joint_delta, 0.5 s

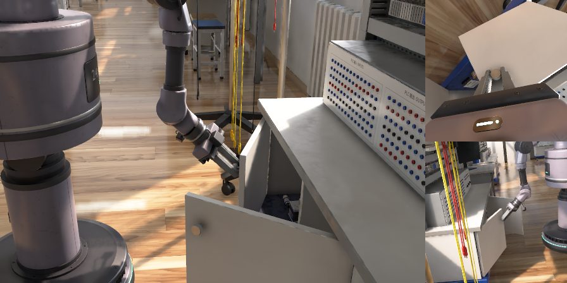R joints -22 102 83 35 -57 49, 526 126 448, 70 0 -72, 37 85 37, 26. Torso joints 60. Camera 324 -1034 1046, 10 91 -40, 99 -11 1

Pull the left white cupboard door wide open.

R303498571664457788474
